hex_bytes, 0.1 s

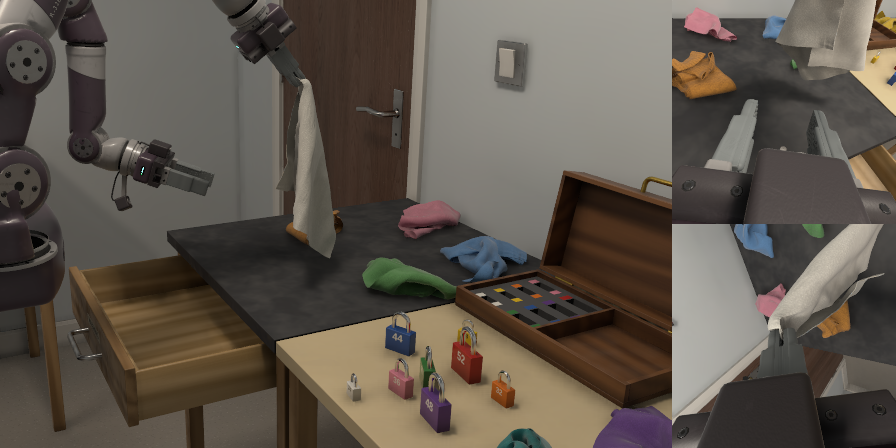R -67 176 1353, 55 78 30, -73 62 -29, 2. L -241 383 1402, 95 31 -1, -1 0 -100, 50. Base. Camera 1363, 1 31 95, 100 -2 0

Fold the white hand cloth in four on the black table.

800800800800800800FC6800800800800800800778800800800
